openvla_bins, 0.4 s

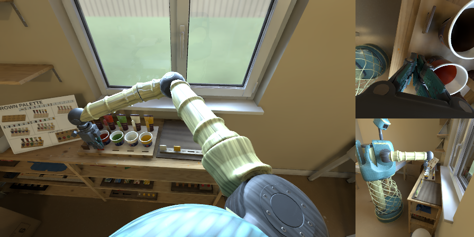R -476 163 813, 1 74 67, 5 -67 74, 4. Base. Head -37 42. Camera 740, 0 -74 -67

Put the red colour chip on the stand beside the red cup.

128 128 128 128 129 127 44 128 128 128 128 128
